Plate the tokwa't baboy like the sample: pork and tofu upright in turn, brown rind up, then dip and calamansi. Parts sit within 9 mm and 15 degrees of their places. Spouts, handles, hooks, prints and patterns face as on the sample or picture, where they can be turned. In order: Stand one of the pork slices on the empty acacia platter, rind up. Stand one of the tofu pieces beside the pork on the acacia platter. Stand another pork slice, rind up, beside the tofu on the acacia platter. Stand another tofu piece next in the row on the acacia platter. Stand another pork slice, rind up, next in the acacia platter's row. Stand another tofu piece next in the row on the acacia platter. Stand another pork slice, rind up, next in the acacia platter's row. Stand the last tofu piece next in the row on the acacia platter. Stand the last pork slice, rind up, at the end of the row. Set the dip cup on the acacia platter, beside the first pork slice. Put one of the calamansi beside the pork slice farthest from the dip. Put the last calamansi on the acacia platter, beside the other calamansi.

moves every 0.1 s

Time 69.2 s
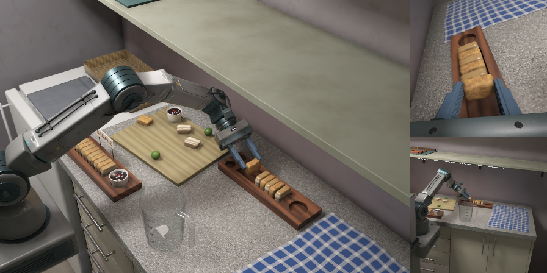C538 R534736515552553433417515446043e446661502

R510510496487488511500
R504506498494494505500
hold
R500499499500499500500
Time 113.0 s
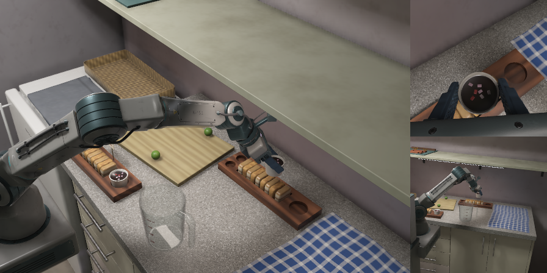C538 R551722499563577510515500401055e442647450

R534519459500494500500
R532523461500494500500
R526526468500495500500
R519526477500495499500
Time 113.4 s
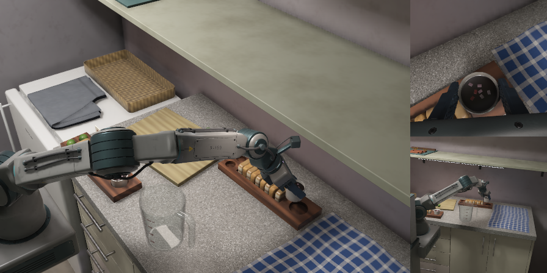C538 R563732485562577515523500403055e449662440

R511521486500496499500
R506514492500497500500
R502506498
hold
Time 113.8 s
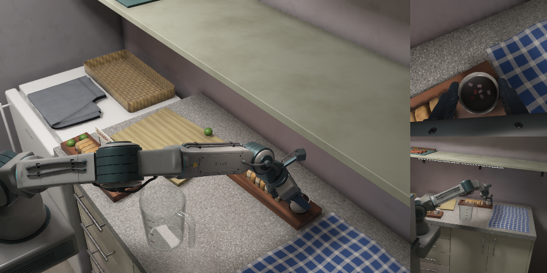C538 R566737482562577517526500404055e451669437

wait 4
R500499501
hold
hold
hold
R500499501
R500498501
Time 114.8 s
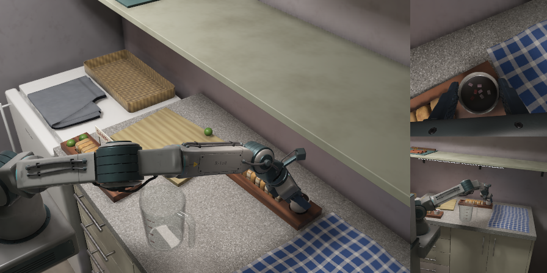C538 R566737482562577517526500404055e451669437

R500499501
R500502501
R500507501
R500509500
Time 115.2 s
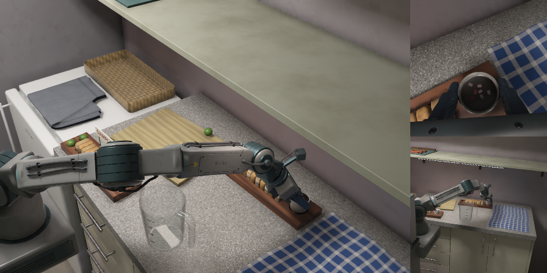C538 R566738482562577517526500404055e452669438

R499508500
R499506500
hold
R500501500
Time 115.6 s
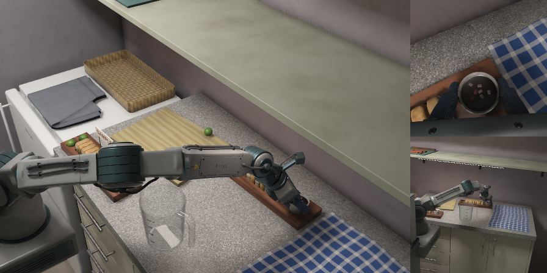C538 R566741482562577517526500404055e452670438

hold
hold
R500500500500500500511
hold
hold
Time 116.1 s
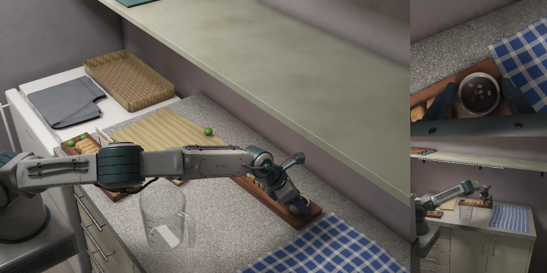C538 R566741482562577517526500404066e452670438

hold
R500500500
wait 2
R498495499
R494489499
R486481500501501502500
R478477504502503504500
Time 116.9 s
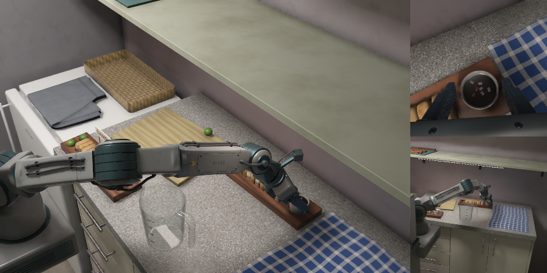C538 R563737482561577517526501403066e450666437

R466477511505506508500e483472495
R455482519507509511500e481470497
R450487524508510513500
R449490526507510514500
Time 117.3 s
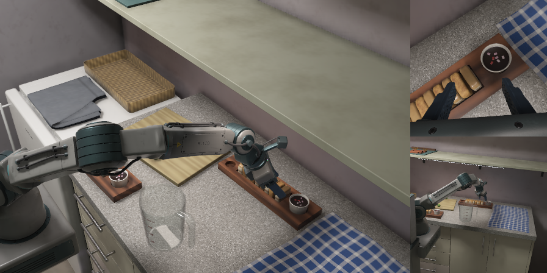C538 R546729489552583518514512402066e443654436

R448493527507510514500
R448494527507511514500
R448495528506511514500
R449496528505511514500
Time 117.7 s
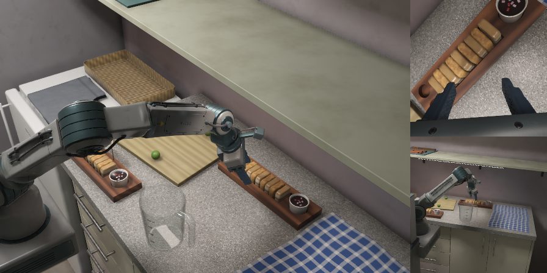C538 R525726499538591519496522403066e435644439

R449498529505512514500
R449498529504512514500e489486510
R449499529504512514500
R450500529503512514500
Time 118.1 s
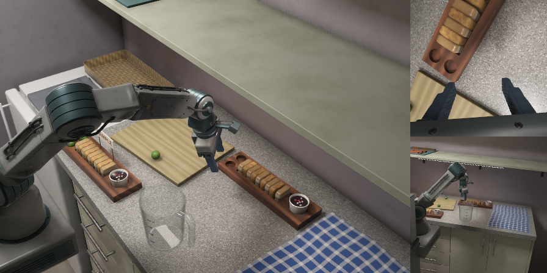C538 R504725511523596519475525406066e430637444

R450501529503512514500
R449502530502512514500
R450503529501512514500
R450504529501512514500
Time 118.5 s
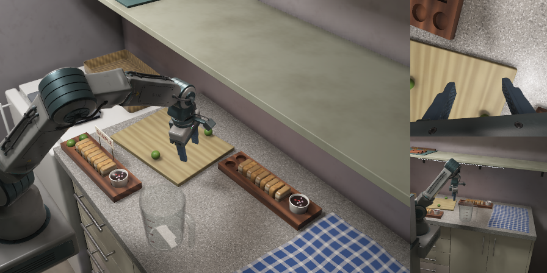C538 R482726523507598519454520413066e426632450

R450507529500512514500
R452509528500512514500
R458512525499512514500
R467514519499511513500
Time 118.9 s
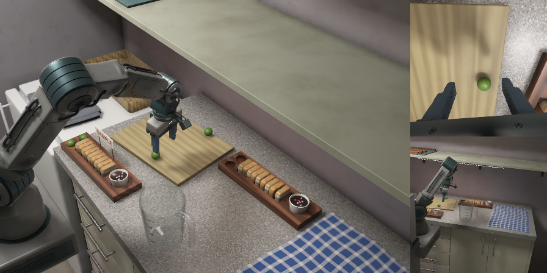C538 R463729534491598518437508423066e427631457

R480514512499509510500
R490512506499506507500
R496507502
hold
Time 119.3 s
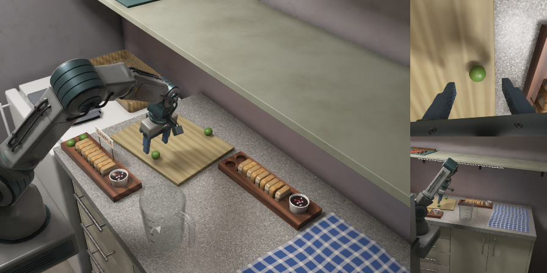C538 R457734537482597518429500429066e430633460

hold
hold
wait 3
R501499500
hold
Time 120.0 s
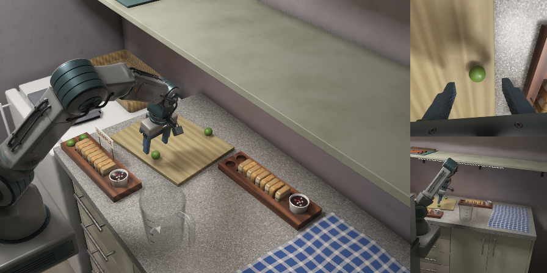C538 R457734537482597518430500429066e430633460

hold
hold
R499502500500500500474
R499504501
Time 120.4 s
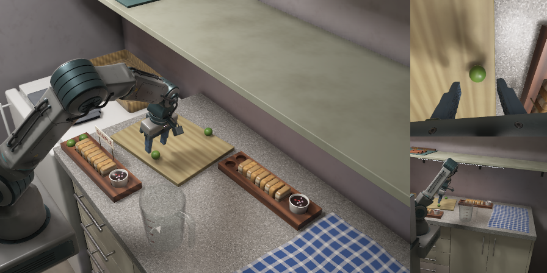C538 R457735537482597518430500429040e430633460

R498507503
R498511504
R497516504
R497518503
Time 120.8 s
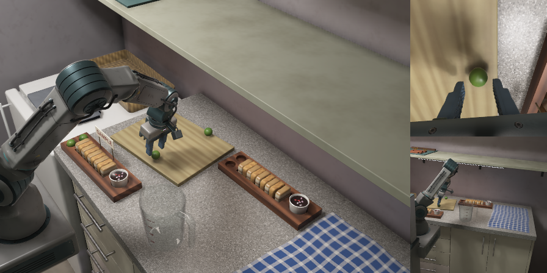C538 R456740539482597518430500429040e432635462

R497516503
R498512502
R499506501
hold
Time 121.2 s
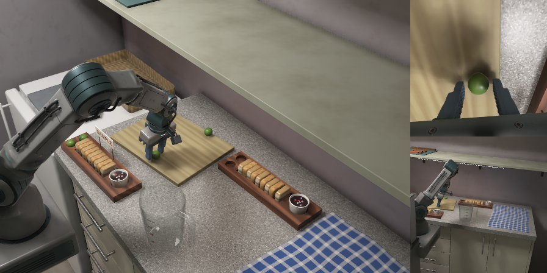C538 R455744539482597518430500429040e435637463

hold
R499500500500500500497
R500500500500500500496
R500500500
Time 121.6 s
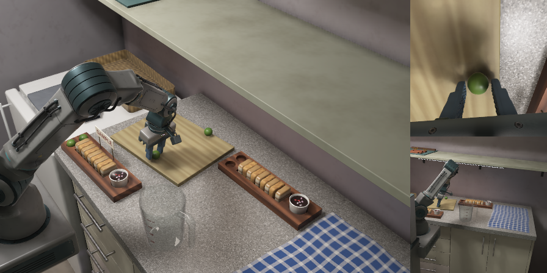C538 R455744539482597518430500429036e434637463

R500500500500500500497
hold
R500500500500500500497
hold
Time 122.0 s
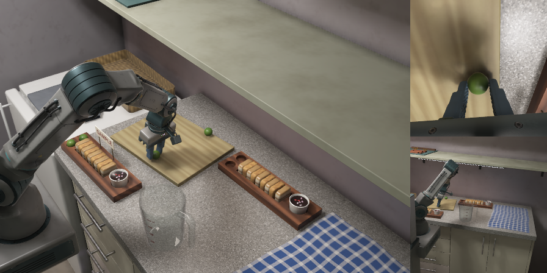C538 R455744539482597518430500429029e435637463

R500500500500500500497
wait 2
R500498500
R500491500e498498496
R500482500
R500475500
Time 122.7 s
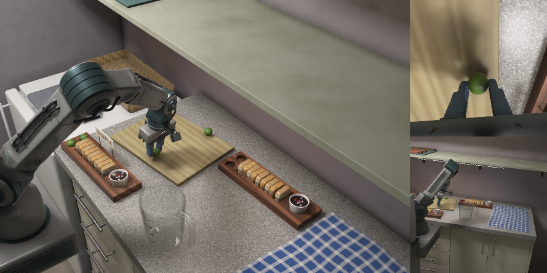C538 R455740539482597518430500429028e433636462

R499474500
R500484500
R500494500
hold
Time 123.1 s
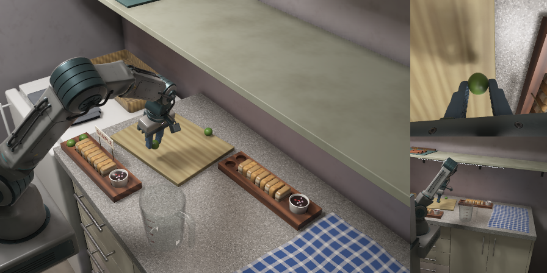C538 R455733539482597518430500429028e430633461

hold
R503496500
R509493500
R521491499500501500500
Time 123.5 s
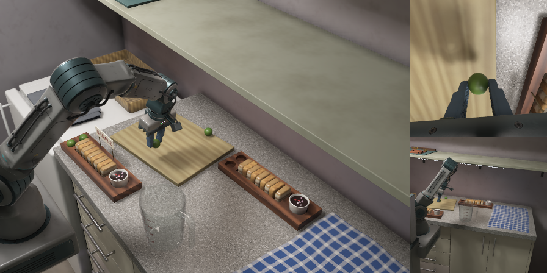C538 R456732540482597518430500429028e430633461

R533491499500502500500
R543492498500502500500
R548494498500502500500
R550497498500502500500
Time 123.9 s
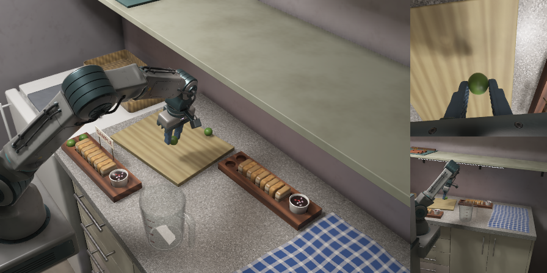C538 R473729539482597518428500431028e436638461

R550499499500502500500
R551501499500502500500
R551502499500502499500
R550504498500502499500
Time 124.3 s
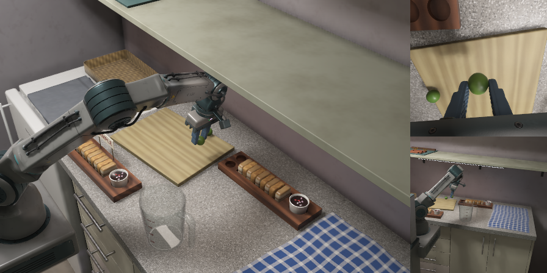C538 R494729539482597519426500433028e446649466

R549506498500502499500
R549509499500502500500
R548512499500502500500
R543516500500502499500
